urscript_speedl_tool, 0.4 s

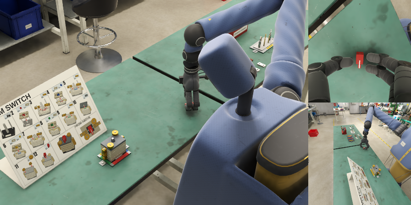R 154 1218 1541, 0 100 0, 14 0 -99, 29, tips 0 -27 158, 15 25 160, -15 25 160. Base. Camera 1236, 0 62 79, 100 0 0

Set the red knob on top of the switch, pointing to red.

speedl(in_tool([-0.001, 0.002, 0.018, 0.00, 0.00, 0.00]), a=5)
rq_move(206)
set_thumb([0.000, 0.000, 0.000])
set_index([0.000, 0.000, 0.000])
set_middle([0.000, 0.000, 0.000])
set_base([0.000, 0.000, 0.000])
